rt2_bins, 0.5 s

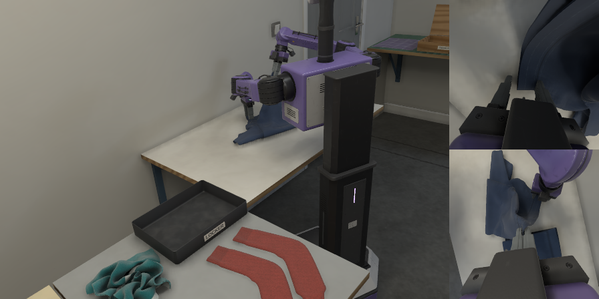R 593 -69 245, -14 40 -91, 95 32 0, 4. L 630 86 25, -6 -2 -100, -99 11 6, 50. Base. Camera -1249 964 900, 83 -31 -46, -40 -91 -10

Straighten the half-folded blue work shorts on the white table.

0 128 128 128 128 128 128 255 128 127 122 128 128 128 118 128 128 128
